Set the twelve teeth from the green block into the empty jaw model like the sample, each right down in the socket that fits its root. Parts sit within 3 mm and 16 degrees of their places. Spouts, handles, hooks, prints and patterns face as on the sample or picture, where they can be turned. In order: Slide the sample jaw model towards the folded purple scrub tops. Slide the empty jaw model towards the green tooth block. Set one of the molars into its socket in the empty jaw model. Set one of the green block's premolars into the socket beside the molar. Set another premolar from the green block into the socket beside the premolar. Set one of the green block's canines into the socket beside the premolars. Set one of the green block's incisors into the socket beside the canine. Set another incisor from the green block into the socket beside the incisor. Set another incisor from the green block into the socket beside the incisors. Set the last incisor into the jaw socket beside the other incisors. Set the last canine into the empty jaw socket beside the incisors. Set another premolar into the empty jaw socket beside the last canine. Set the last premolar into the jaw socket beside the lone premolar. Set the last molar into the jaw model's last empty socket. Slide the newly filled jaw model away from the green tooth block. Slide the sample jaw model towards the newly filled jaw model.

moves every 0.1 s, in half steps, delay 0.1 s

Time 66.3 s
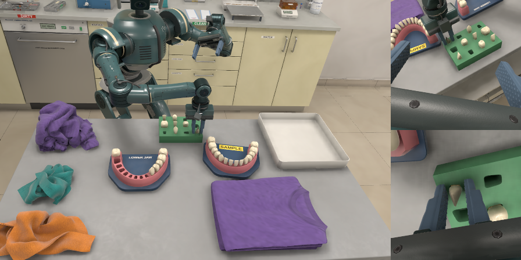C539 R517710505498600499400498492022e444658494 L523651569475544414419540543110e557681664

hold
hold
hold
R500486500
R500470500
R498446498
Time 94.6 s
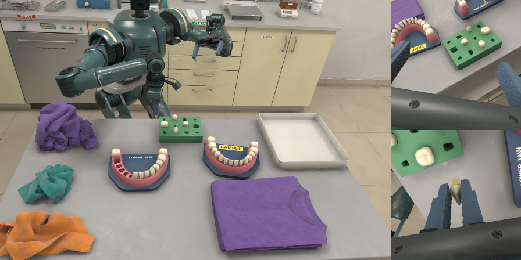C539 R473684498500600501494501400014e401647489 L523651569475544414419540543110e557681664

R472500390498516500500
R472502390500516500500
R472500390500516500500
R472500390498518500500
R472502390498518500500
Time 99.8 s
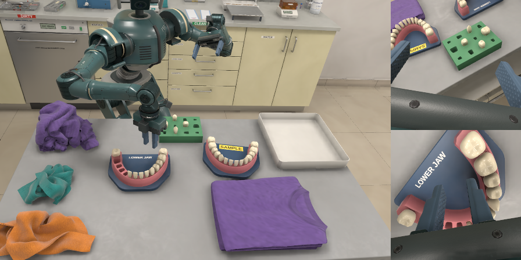C539 R472693464500600498589500455028e402649488 L523651569475544414419540543110e557681664

R526500550500426500500
R528500550500424500500
R528500548500424500500
R526500550500422500500e518492500
R526500550500424500500e522496498
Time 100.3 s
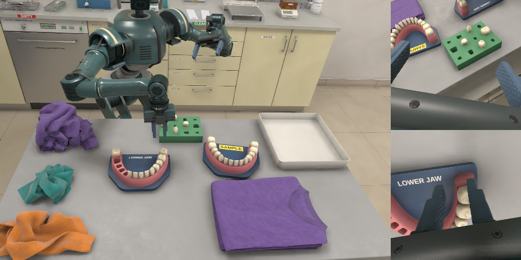C539 R480693477500600499597500524028e406650488 L523651569475544414419540543110e557681664

R528500550500424500500e524500498
R526502550500424500500e526500500
R526500548500424500500
R526500548500424500500
R526504548498424500500
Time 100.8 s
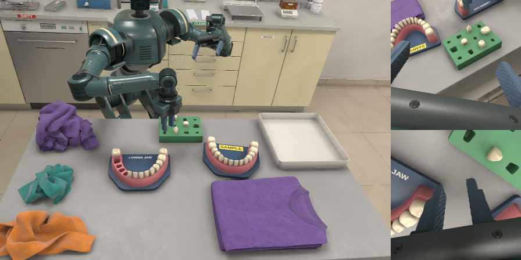C539 R487693490500600500557500582028e412649487 L523651569475544414419540543110e557681664

R526514548498428500500
R524524544500434500500
R518528534500448500500
R512526520500468500500
R506518510500484500500
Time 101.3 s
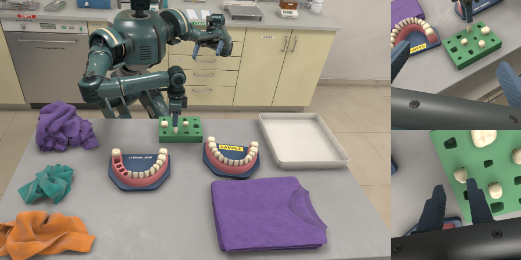C539 R494698502500600500499500600028e420651488 L523651569475544414419540543110e557681664

hold
hold
hold
R498512498
R496524498500502502500
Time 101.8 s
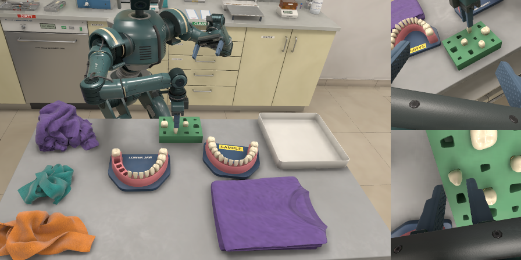C539 R494700503500600500492500600028e421652488 L523651569475544414419540543110e557681664

R496532498
R500534498
R500532500
R500524500
R500514500
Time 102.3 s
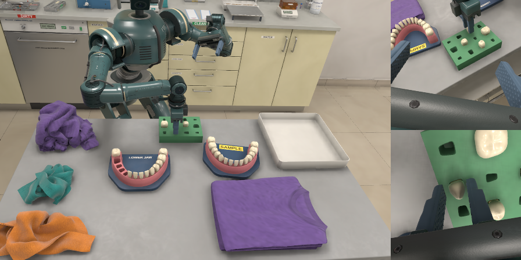C539 R494708503499600500492500600028e421655488 L523651569475544414419540543110e557681664

R500508500
hold
hold
R500500500500500502472
hold
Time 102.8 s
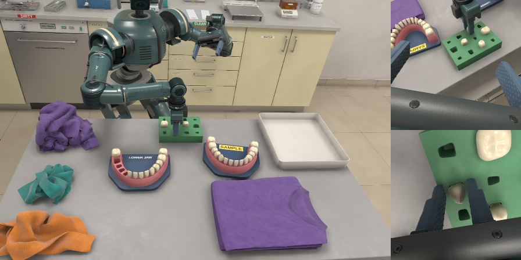C539 R494710503499600500492500600027e421656488 L523651569475544414419540543110e557681664

hold
hold
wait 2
R500486500
R500468500
R500444500e500470498
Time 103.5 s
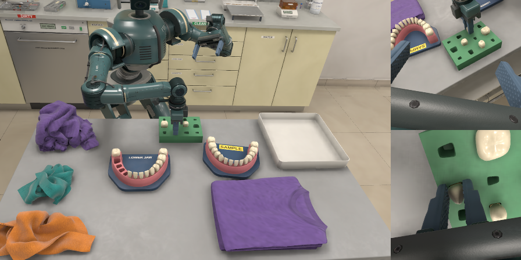C539 R494708503498600500492500600019e421655488 L523651569475544414419540543110e557681664

R498430498500504500500
R492422490500516500500
R486428482500532500500
R480444470500552500500
R476468462500566500500
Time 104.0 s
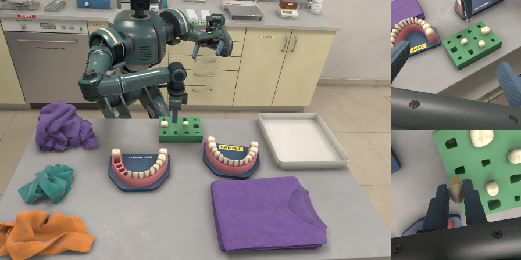C539 R492691501499600500505500600019e420648488 L523651569475544414419540543110e557681664

R474486456502574500500
R474496456502576500500
R472500456500576500500
R472500456500576502500
R472500456500576500500
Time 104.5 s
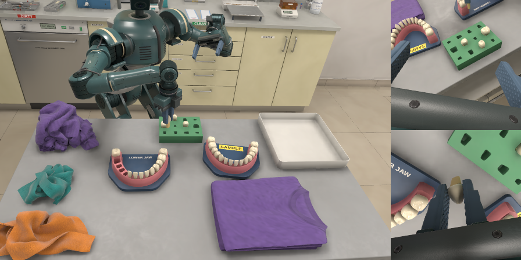C539 R485687490499600501566500575019e412647487 L523651569475544414419540543110e557681664

R472500456500576500500e468494502
R472500456500576500500
R474500456500576500500
R472502454502578500500
R472500456502576500500
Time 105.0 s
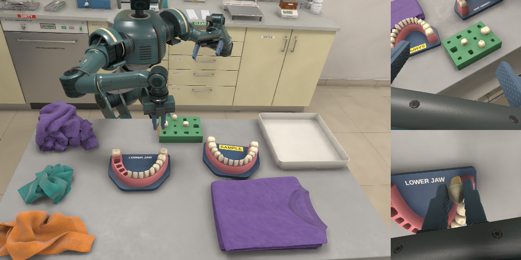C539 R477687477500600501600500506019e403647488 L523651569475544414419540543110e557681664

R472500456500576500500
R472500456500578500500
R472500454500578500500
R472500456500576500500
R472500456500576500500
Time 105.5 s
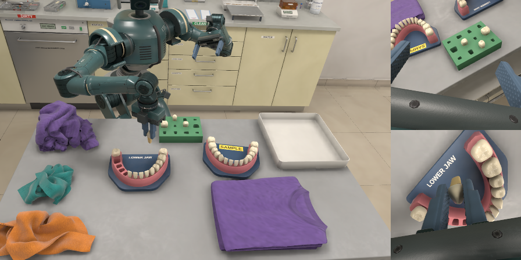C539 R470687466500600501583500445019e400647489 L523651569475544414419540543110e557681664

R472500456500576500500
R472500454500578500500
R472500454502578500500e494490502
R472500456502576500500e494490502
R472498456500576500500
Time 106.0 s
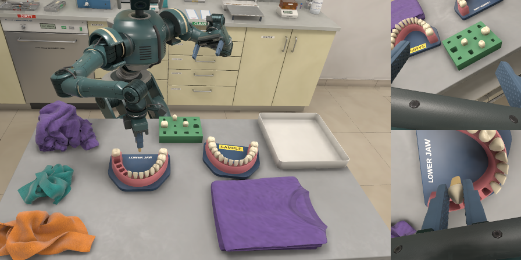C539 R462687454500600500526500404019e397647489 L523651569475544414419540543110e557681664

R472502456500576500500
R472504456500576500500
R474508458502572500500
R478512464502562500500
R486514474500542502500
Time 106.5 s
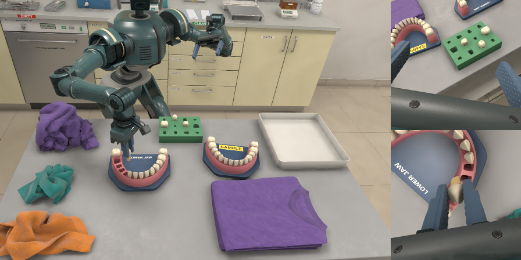C539 R454688442501600500458500409019e397647489 L523651569475544414419540543110e557681664

R492510486498524502500
R496504496500510500500
hold
R500500500
hold
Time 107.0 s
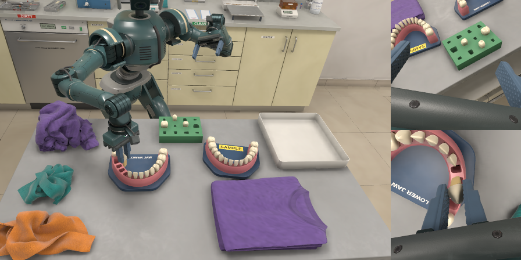C539 R452690439500600500439500421019e397647489 L523651569475544414419540543110e557681664

R502502500
R502512500
R500522498500502500500
R500536498
R500542500
R502542500
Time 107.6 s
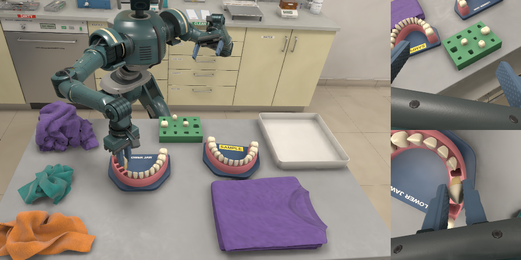C539 R452694439500600500438500421019e397649489 L523651569475544414419540543110e557681664

R500536500
R500530500
R500526500
R500522500
R502518500
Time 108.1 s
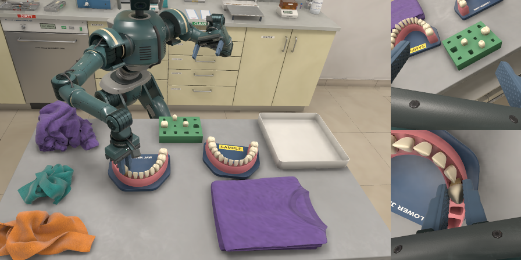C539 R452704439500600500439500421019e396652489 L523651569475544414419540543110e557681664

R502512500
R500508500
hold
hold
R500500500500500500510
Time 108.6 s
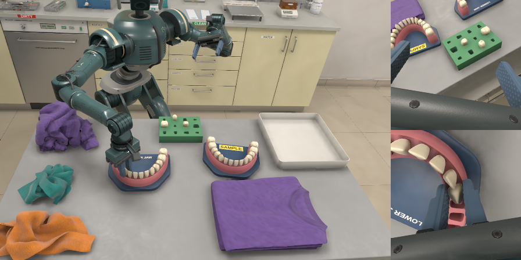C539 R452707439500600500439500421019e396652489 L523651569475544414419540543110e557681664

R500500500500500500507
hold
hold
R500498500
R500482500
R500462500
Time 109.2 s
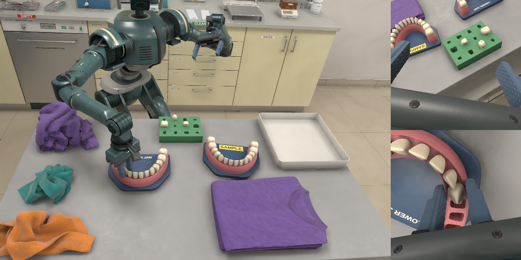C539 R452706439500600500439500421026e396652489 L523651569475544414419540543110e557681664

R500440502
R504428508500498500506
R512438528500492500500
R522458554500488500500
R532480578500482502500
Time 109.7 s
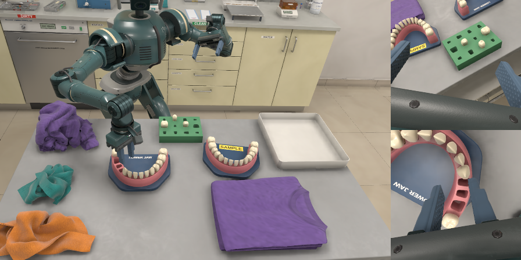C539 R454691443500600500441500419032e396649489 L523651569475544414419540543110e557681664

R542492598500476502500
R546500606500474500500e494494502
R548502608502474500500
R548502608502474500500
R548502610502474500500
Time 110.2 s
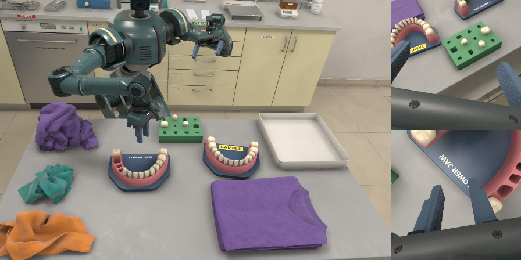C539 R466689469500600500461500408032e394648490 L523651569475544414419540543110e557681664

R546500608500474500500
R546500608500474500500
R546502606502474500500
R548502608502474500500
R548506606502474500500e566494496
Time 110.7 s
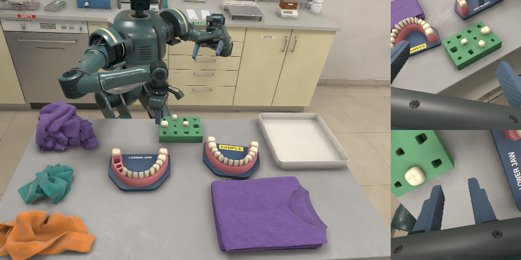C539 R479689498500600500484500401032e404648488 L523651569475544414419540543110e557681664

R546514606502474500500e574496500
R544530598500476500500e572504502
R538544586500480500500
R526544558502486500500
R514536532502492500500
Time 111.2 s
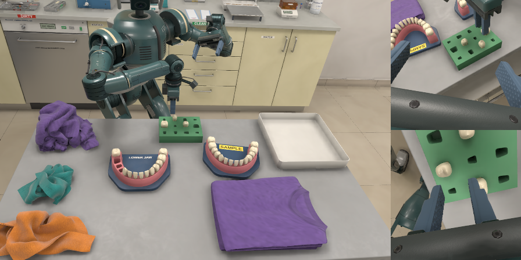C539 R491697523500600500505500400032e423648488 L523651569475544414419540543110e557681664

R506520512
hold
hold
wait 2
R502510500
R502522500498500500500
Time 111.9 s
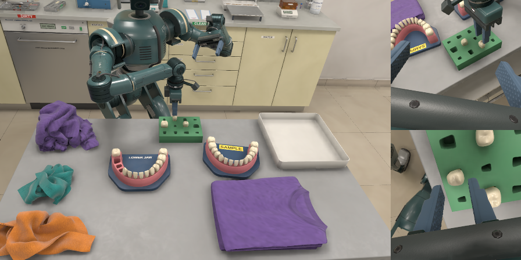C539 R492700526500600500508500400032e427651489 L523651569475544414419540543110e557681664

R502530500
R502532500
R500528500
R500522500
R500514500
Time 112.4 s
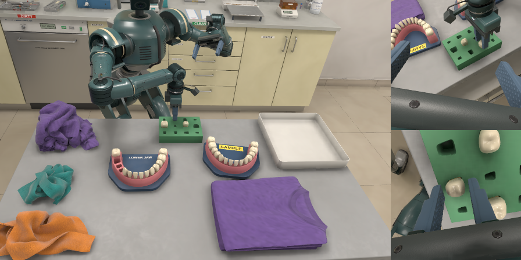C539 R492707526500600499508499400032e427654489 L523651569475544414419540543110e557681664

hold
R500502500
R500500500500500500468
hold
R500500500
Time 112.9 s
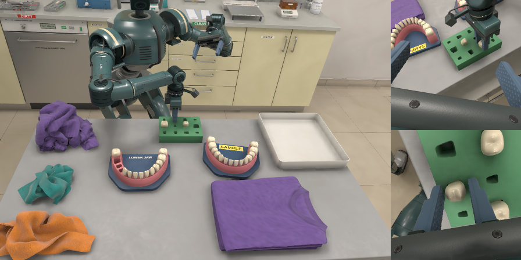C539 R492709526500600499508499400025e427655489 L523651569475544414419540543110e557681664

hold
hold
hold
R500488500
R500472500
R498450498
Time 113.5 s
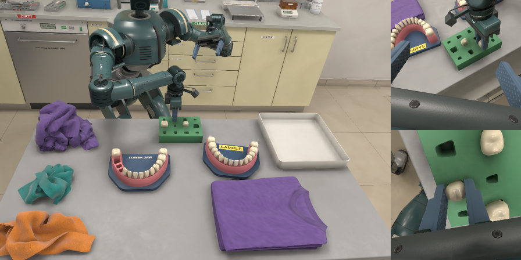C539 R492709526500600499508499400023e427654489 L523651569475544414419540543110e557681664

R496432494
R488420476500506500500
R476422456500516500500
R462434430500524500500
R452450410500530500500
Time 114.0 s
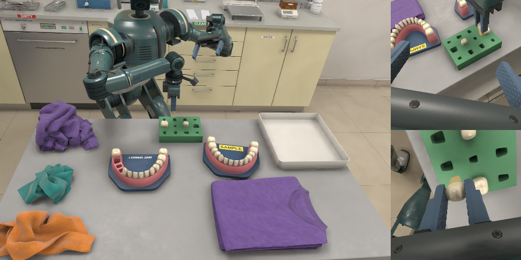C539 R490691521500600499502499400023e423647488 L523651569475544414419540543110e557681664

R446472398500534500500e420490500
R446490396500534500500e422494504
R448498396500534500500
R448500396500534500500
R446502398500534502500
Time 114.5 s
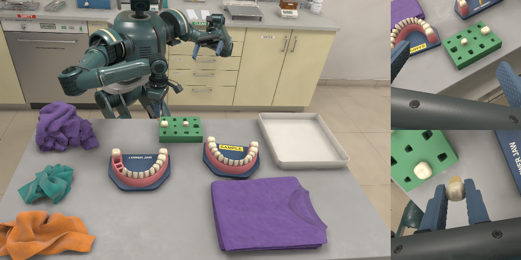C539 R474684492500600500469500405023e399646489 L523651569475544414419540543110e557681664

R446500396500534500500
R448498396498534500500
R446500396498534500500
R448504398500534500500
R448508398500532500500e488496504
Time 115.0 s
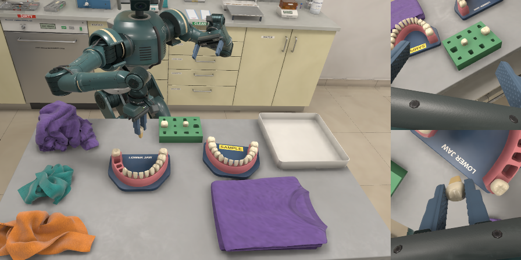C539 R460684467500600500443500418023e392647491 L523651569475544414419540543110e557681664

R452520404498530500500
R458528416498528500500
R472530442498520500500
R486522468498510500500
R496512490
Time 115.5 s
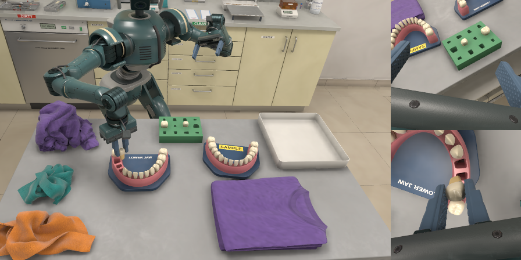C539 R448689444500600500424500435023e391648491 L523651569475544414419540543110e557681664

R500504498
hold
hold
R502510502498502500500
R504522502496504500500
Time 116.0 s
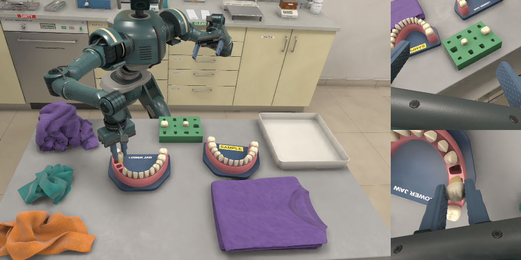C539 R447691443500600499423500436023e391648491 L523651569475544414419540543110e557681664

R502534500
R500540500498500502500
R500540500
R502534500
R500528500
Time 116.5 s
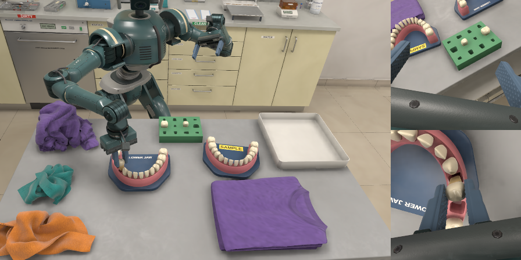C539 R448700443498600497422497437023e390650491 L523651569475544414419540543110e557681664

R500524500
R500520500
R502516500
R500512500
R500508500
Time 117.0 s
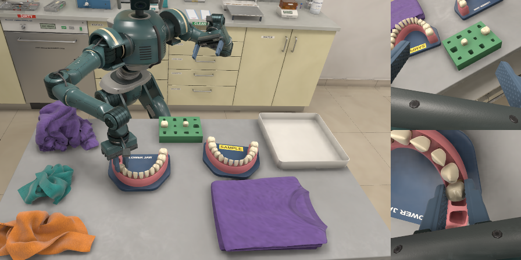C539 R448706443499600497422497437023e389652491 L523651569475544414419540543110e557681664

hold
hold
R500502500500502500510
R500502500500502500507
hold
hold
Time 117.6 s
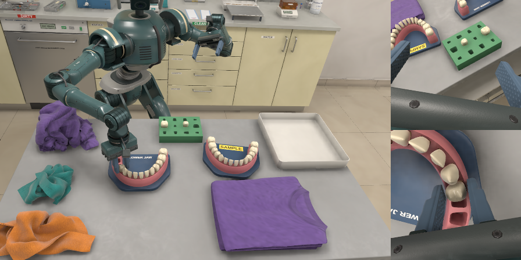C539 R448707443499600497422497438030e389652491 L523651569475544414419540543110e557681664

R500490500
R500472500
R500450502
R502432504
R512434516500502500503
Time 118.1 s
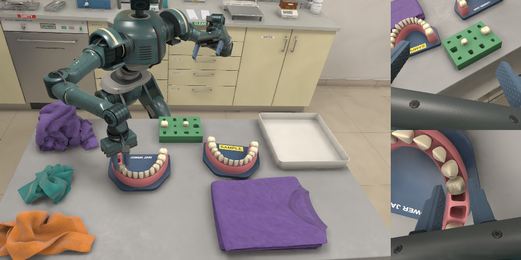C539 R448701443499600497422497438030e389651491 L523651569475544414419540543110e557681664

R526454534502508500500
R542476556502512500500
R556490574502518500500
R566498586502520500500e520490496
R568502590502520500500e530494492
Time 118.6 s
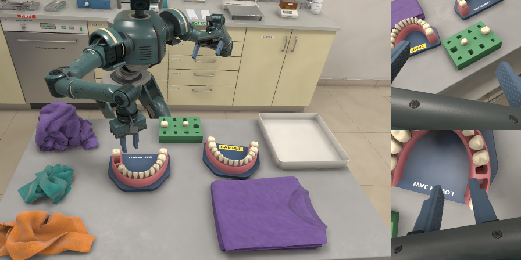C539 R456690454499600497416498445033e392649490 L523651569475544414419540543110e557681664

R568500590502520500500e536498492
R566502590502522500500e542496492
R568500588502522498500e550494492
R568500588504522498500e558502492
R568500590504520500500e564502494
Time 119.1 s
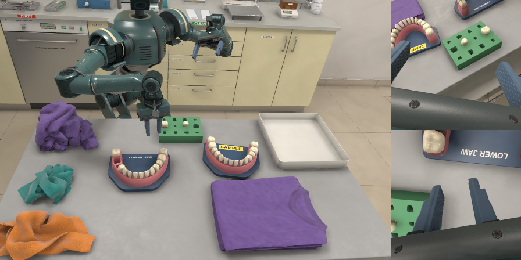C539 R477690480499600498407499464033e405647488 L523651569475544414419540543110e557681664

R568500590502520500500e572496498
R566504588502522500500e574494502
R568506586502522498500
R564518582502520498500
R560536578502518500500
